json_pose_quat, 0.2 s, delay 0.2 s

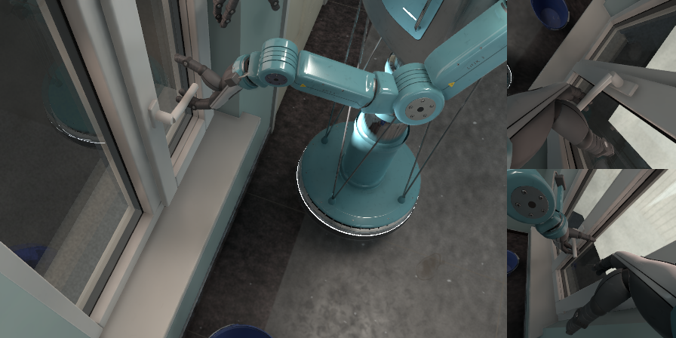R 453 -61 1163, 0 0 -100, 100 0 0, 96, tips 15 -12 123, 21 106 124, 4 106 125. L 626 4 1103, 68 -73 -6, -12 -19 97, 82, tips 15 2 125, 21 -98 124, 4 -91 125. Camera 765 647 1935, -21 -42 -88, -92 38 3
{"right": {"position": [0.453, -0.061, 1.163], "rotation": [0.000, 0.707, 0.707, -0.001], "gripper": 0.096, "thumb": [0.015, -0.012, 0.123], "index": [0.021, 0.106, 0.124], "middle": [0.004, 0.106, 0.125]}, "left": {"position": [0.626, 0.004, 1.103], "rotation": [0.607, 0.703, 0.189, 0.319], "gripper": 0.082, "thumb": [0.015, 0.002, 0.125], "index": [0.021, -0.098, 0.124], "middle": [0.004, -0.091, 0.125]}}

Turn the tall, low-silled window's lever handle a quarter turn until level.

{"right": {"position": [0.452, -0.062, 1.163], "rotation": [0.000, 0.707, 0.707, 0.000]}, "left": {"position": [0.629, -0.005, 1.137], "rotation": [0.623, 0.691, 0.207, 0.303], "gripper": 0.068, "index": [0.020, -0.079, 0.127], "middle": [0.004, -0.095, 0.125]}}
